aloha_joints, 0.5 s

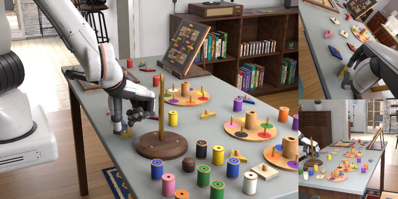R joints 46 0 141 41 58 -140, 393 -131 778, 4 4 -100, 81 59 5, 6, tips 25 47 155, 25 87 157, 9 62 106, -14 57 94, -31 55 85. Torso joints 382. Base. Camera 75 -1003 1246, 38 85 -37, 91 -41 -1
[0.804, -0.003, 2.462, 0.721, 1.012, -2.441, 0.05, 0.025, 0.047, 0.155, 0.025, 0.087, 0.157, 0.009, 0.062, 0.106, -0.014, 0.057, 0.094, -0.031, 0.055, 0.085, 0.382, 0.000, 0.000, 0.000]

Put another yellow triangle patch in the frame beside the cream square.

[0.804, 0.020, 2.470, 0.753, 0.990, -2.471, 0.00, 0.025, 0.053, 0.155, 0.026, 0.077, 0.157, 0.009, 0.062, 0.106, -0.014, 0.057, 0.094, -0.030, 0.055, 0.085, 0.382, 0.000, 0.000, 0.000]
